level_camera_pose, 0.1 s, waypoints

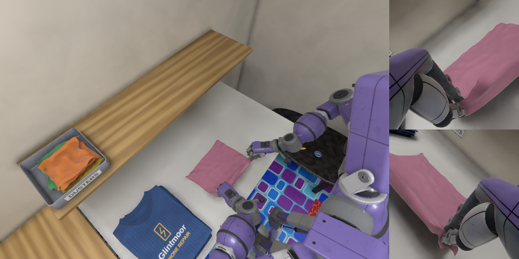R 300 977 479, -21 98 1, -95 -20 23, 0, tips 17 37 125, 21 51 126, 3 50 126, -13 47 122. L 142 978 295, -8 98 19, 59 20 -78, 0, tips 16 -35 124, 21 -49 125, 4 -46 125, -12 -47 121. Base. Camera 1826, 0 83 56, 100 0 0
R575744370479598501405480523000t500500500i500500500m500500500r500500500 L535745324492598519559520422000t500500500i500500500m500500500r500500500 B500500500

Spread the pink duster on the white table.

R580751366479598500405480523000t504547473i496472485m502486493 L540751320493598517561518423000t505458477i496527485m501512492 B501499501
